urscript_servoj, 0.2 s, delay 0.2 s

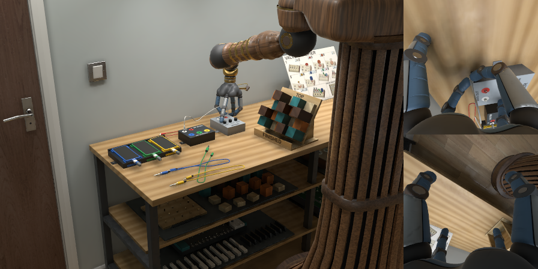R joints 100 83 -89 134 86 -96 -57, 411 -497 283, 0 0 -100, 0 100 0, 195, tips 0 -110 179, 109 0 179, 0 109 179, -109 0 179. L joints 18 72 -97 52 79 -82 87, 807 158 30, -12 10 -99, -64 -77 0, 3, tips 0 11 163, 119 0 176, 1 -12 163, -130 0 170. Torso joints 406. Base. Camera -1331 1165 938, 85 -34 -39, -38 -93 -1
servoj([1.7537, 1.4428, -1.5461, 2.3395, 1.4928, -1.6764, -0.9907]) # right
rq_move(0) # right
set_thumb([0.000, -0.110, 0.179]) # right
set_index([0.109, 0.000, 0.179]) # right
set_middle([0.000, 0.109, 0.179]) # right
set_ring([-0.109, 0.000, 0.179]) # right
servoj([0.3184, 1.2506, -1.6928, 0.9078, 1.3761, -1.4272, 1.5139]) # left
rq_move(251) # left
set_thumb([0.000, 0.011, 0.163]) # left
set_index([0.119, 0.000, 0.176]) # left
set_middle([0.001, -0.012, 0.163]) # left
set_ring([-0.130, 0.000, 0.170]) # left
set_torso([0.406])
set_base([0.000, 0.000, 0.0000])

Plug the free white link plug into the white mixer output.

servoj([0.3281, 1.2488, -1.6923, 0.9188, 1.3724, -1.4197, 1.5173]) # left
rq_move(255) # left
set_thumb([0.001, -0.006, 0.149]) # left
set_index([0.116, 0.000, 0.177]) # left
set_middle([-0.003, 0.010, 0.145]) # left
set_ring([-0.122, 0.000, 0.174]) # left
set_base([0.000, 0.000, -0.0003])
